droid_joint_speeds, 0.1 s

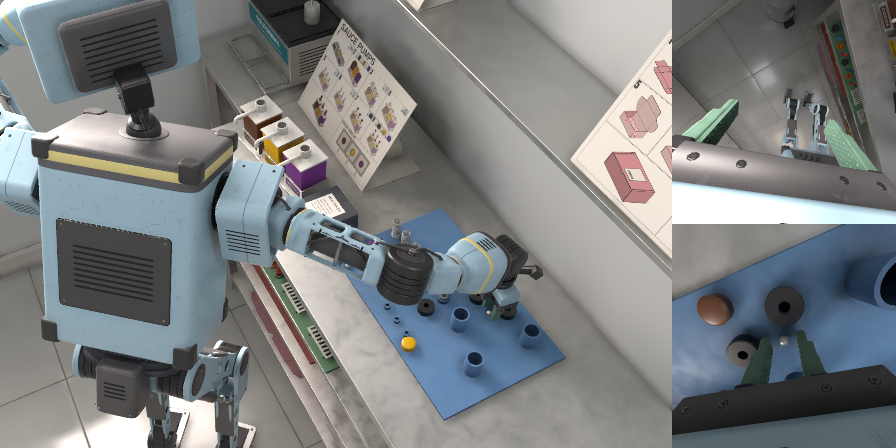R joints 117 110 -116 71 -82 66 16, 169 -780 32, -1 0 -100, -83 -55 1, 32. L joints 138 53 -69 118 123 -115 76, 358 243 408, 0 0 -100, 0 -100 0, 110. Torso joints 414. Base. Camera -948 -633 1578, 64 14 -76, 22 -97 1

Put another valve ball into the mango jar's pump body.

[-0.01, -0.01, 0.00, -0.01, 0.01, 0.00, 0.00, 0.71, 0.00, -0.01, 0.00, 0.00, 0.00, 0.00, 0.00, 0.00, 0.000, 0.000, 0.000, 0.00]
